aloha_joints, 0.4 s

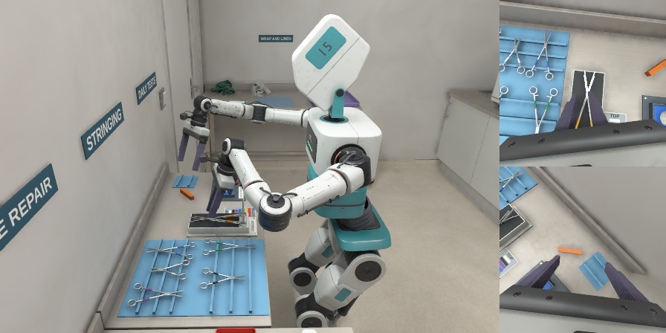R joints 86 31 -67 72 -100 88 0, 632 -168 125, 28 23 -93, 62 -78 0, 112. L joints 80 36 -70 108 -113 99 -99, 510 142 79, 33 0 -94, 23 -97 8, 26. Torso joints 311. Base. Camera 387 1240 778, -1 -90 -43, -100 1 0
[1.388, 0.625, -1.227, 1.891, -1.965, 1.720, -1.728, 0.20, 1.496, 0.548, -1.163, 1.257, -1.747, 1.533, -0.005, 0.87, 0.311, 0.000, 0.000, 0.000]

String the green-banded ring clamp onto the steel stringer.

[1.318, 0.728, -1.122, 2.010, -1.942, 1.776, -1.120, 0.20, 1.496, 0.548, -1.163, 1.257, -1.747, 1.534, -0.004, 0.87, 0.311, 0.000, 0.000, 0.000]
